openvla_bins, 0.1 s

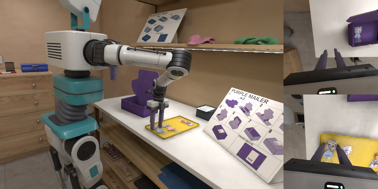R 85 191 996, -5 96 27, 81 -12 57, 49. L -230 -129 1376, -5 96 26, 72 22 -66, 30. Base. Camera 459, 5 -96 -26

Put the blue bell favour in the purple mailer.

128 123 127 128 128 128 89 128 128 128 128 128 128 60 128 128 128
